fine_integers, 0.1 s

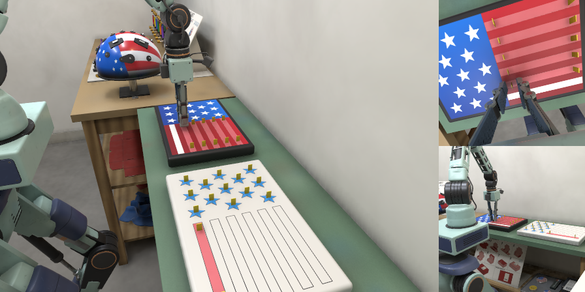R 450 157 59, 0 0 -100, 0 -100 0, 24. Base. Camera 331 -677 442, 23 84 -50, 96 -27 -1
44973,15714,5948,31411,71,-47,2395,0,0,0

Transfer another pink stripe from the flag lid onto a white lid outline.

44991,15674,5777,31421,92,-17,2400,-1,2,0
